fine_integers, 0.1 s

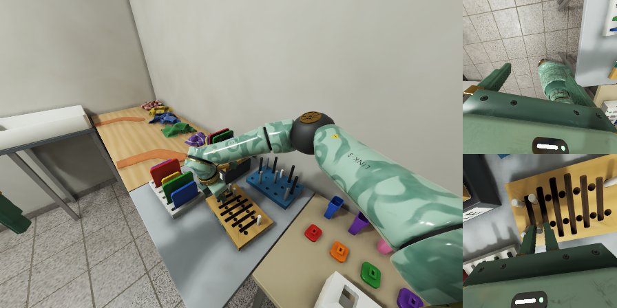R 549 -144 63, 5 -29 -96, -98 -21 1, 18. L 449 301 283, -1 0 -100, 0 -100 0, 110. Base. Head -22 35. Camera 182 -33 529, 76 -31 -58, -38 -93 0
54862,-14425,6302,22779,-18361,3330,1770,44888,30102,28281,-31372,-1,140,11000,0,0,0,-3888,6147

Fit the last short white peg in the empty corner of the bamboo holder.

54897,-14610,8653,22825,-18319,3341,1770,44863,30110,28273,-31371,-1,140,11000,-2,-3,1,-3912,6148
